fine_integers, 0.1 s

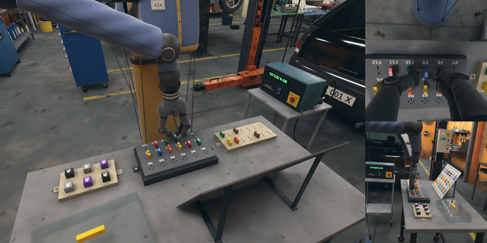R 620 -158 80, 0 7 -100, 7 99 7, 2, tips 0 -13 175, 15 11 178, -15 12 177. Base. Camera 1257 -403 620, -75 33 -57, 40 92 0
61980,-15849,7962,1133,31369,1090,210,0,-1284,17541,1517,1118,17756,-1517,1235,17730,0,0,0

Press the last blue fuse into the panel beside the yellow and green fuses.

61933,-15852,7842,1122,31370,1098,0,0,1354,16056,1517,-1047,16692,-1517,-810,16755,0,0,-3
